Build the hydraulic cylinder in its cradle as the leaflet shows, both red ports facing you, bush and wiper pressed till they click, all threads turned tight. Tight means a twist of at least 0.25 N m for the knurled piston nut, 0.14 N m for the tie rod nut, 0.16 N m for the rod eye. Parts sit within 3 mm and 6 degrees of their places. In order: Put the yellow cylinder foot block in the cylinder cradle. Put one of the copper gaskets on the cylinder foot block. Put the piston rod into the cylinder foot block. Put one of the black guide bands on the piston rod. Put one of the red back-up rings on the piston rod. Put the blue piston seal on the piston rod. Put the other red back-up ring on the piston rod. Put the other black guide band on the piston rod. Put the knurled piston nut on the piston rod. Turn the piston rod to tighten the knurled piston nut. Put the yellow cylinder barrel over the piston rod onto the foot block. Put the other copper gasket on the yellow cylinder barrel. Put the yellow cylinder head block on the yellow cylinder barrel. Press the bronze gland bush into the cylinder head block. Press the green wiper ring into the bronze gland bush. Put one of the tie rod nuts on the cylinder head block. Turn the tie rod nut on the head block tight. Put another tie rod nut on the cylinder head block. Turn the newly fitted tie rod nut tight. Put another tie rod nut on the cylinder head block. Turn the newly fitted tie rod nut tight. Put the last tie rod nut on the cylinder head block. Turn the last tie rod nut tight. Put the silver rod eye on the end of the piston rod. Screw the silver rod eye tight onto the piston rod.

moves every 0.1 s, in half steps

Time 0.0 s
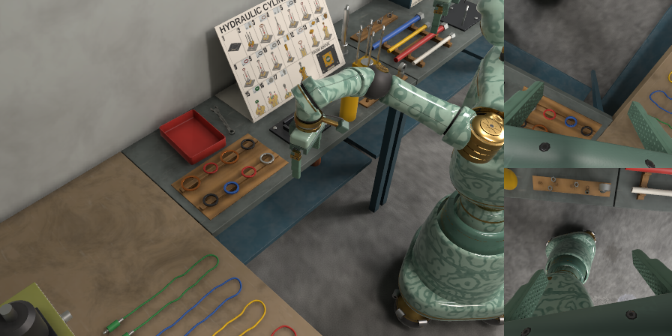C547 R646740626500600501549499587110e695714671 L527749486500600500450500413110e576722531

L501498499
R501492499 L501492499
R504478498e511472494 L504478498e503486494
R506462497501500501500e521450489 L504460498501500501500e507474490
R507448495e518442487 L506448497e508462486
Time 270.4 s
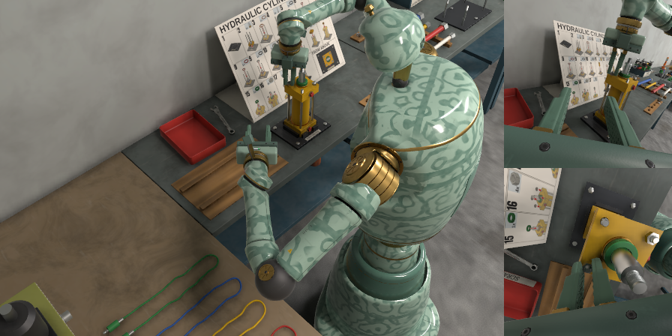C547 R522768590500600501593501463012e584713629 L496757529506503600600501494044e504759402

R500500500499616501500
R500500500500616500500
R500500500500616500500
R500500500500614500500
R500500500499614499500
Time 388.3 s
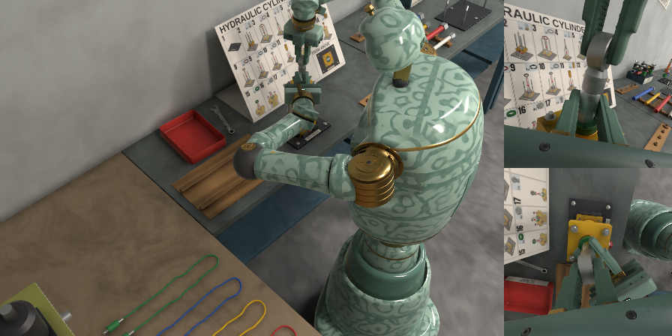C547 R532747590500600501583500444016e591704629 L533758593506503600600501494021e491742479

R500500500499614501500
R500500500499614501500
R500500500500614503500
R500500500500612503500e503508503
R500500500500612503500
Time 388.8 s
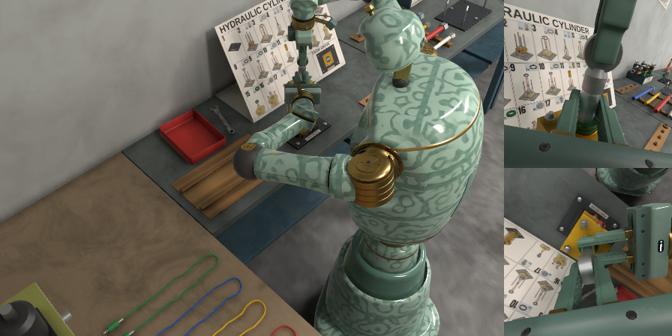C547 R532747590501600500490501400016e590707630 L533758593506503600600501494021e491742479

R500500500501612501500
R500500500501614501500
R501500501501614501500
R501500501501614501500
R500500500501614501500
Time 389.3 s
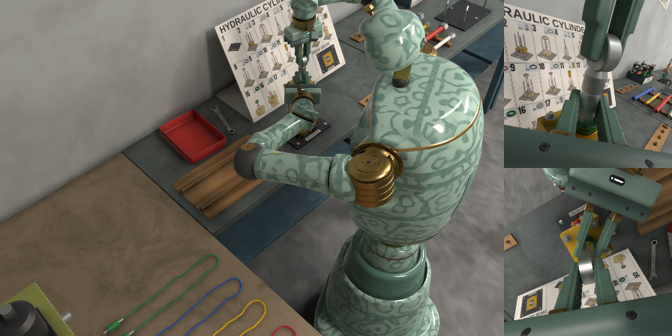C547 R532747590500600500408500461016e589711630 L533758593506503600600501494021e491742479

R500500500501612501500
R500500500501612501500
R500500500501614501500
R500500500501614501500
R500500500501606501500
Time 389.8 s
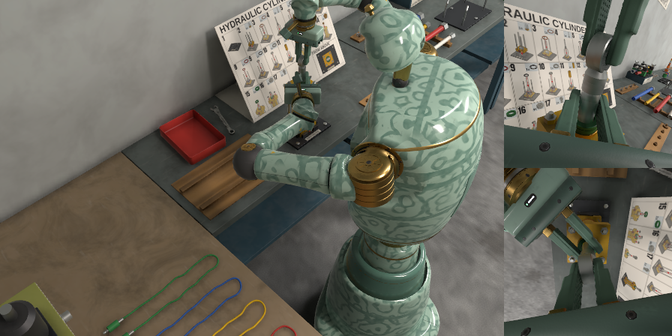C547 R532747590499600500421499562016e588716630 L533758593506503600600501494021e491742479

R500500500500566500500
hold
R500498500501504501500
hold
hold
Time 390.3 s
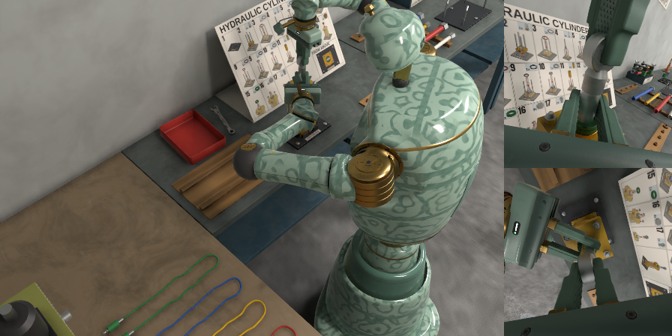C547 R532747590499600500443499582016e587718630 L533758593506503600600501494021e491742479

R500498500501500501530
hold
hold
R500500500
R500500500500492500500
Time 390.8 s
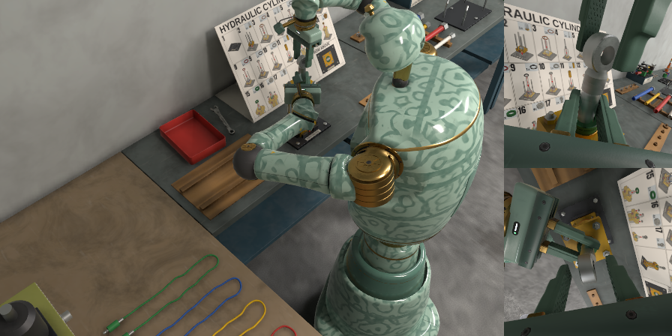C547 R532747590498600501443498582046e587717630 L533758593505503600600501494021e491742479

R500500500500456500500
R500500500501418499500
R500500500501400499500
R500498500500396500500
R500498500500396500500
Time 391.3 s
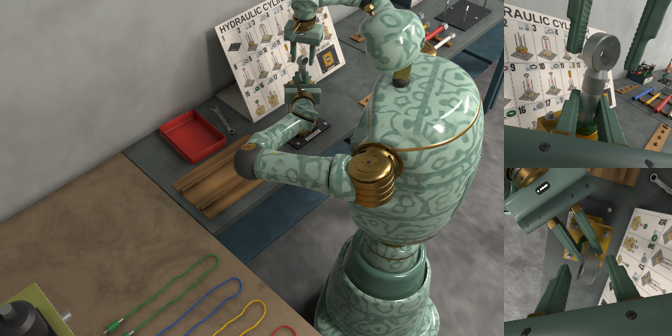C547 R532747590499600500403499524046e588714630 L533758593505503600600501495021e491742479

R500500500500396500500
R499500499500396500500
R500498497500396500500
R501498499500396500500
R500500500500396500500
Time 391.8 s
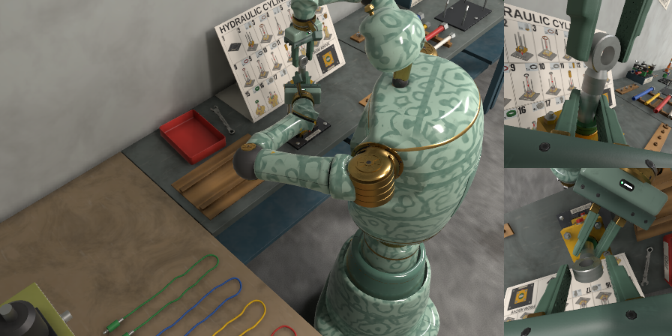C547 R532747590500600500426500433046e590710630 L533758593505503600600501495021e491742479

R500500500500398500500
R499500499500398500500
R500498500500396500500
R500498500500396500500
R501500499500396500500
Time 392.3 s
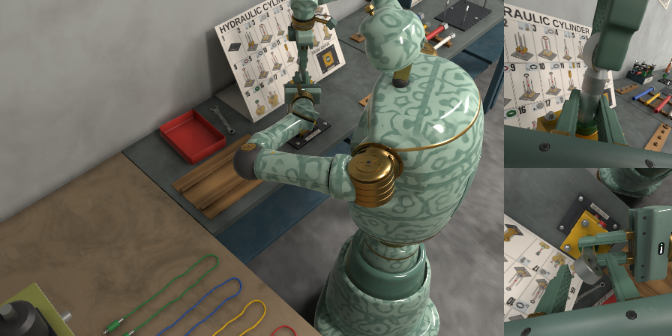C547 R532747590501600501514501401046e590706629 L533758593505503600600501495021e491742479

R500500497500404500500
R501500499500440500500
R500498500500478500460
R500498500500498500460
R500500500500502500460
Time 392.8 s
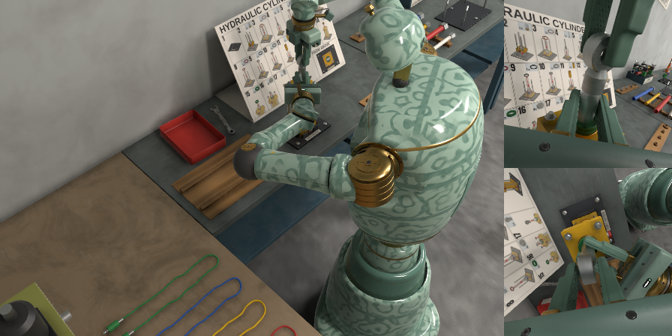C547 R532747590501600501558501418015e591704629 L533758593505503600600501495021e491742479

R500500500
R500500500500508500500
R500500500499548501500
R500500500499590501500
R500500500500610500500
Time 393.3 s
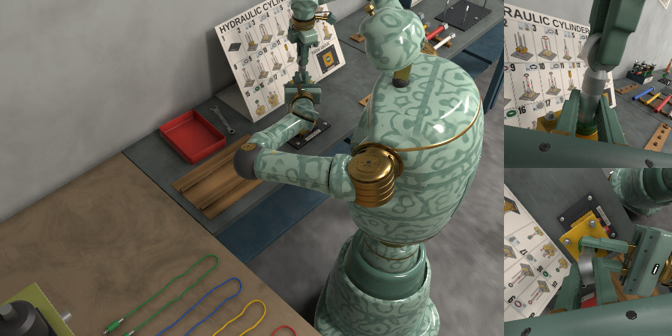C547 R532747590501600501526501403016e591706629 L533758593505503600600501495021e491742479

R500500500500614500500
R500500500501614501500
R500500500501614501500
R500500500501614501500
R500500500501614501500
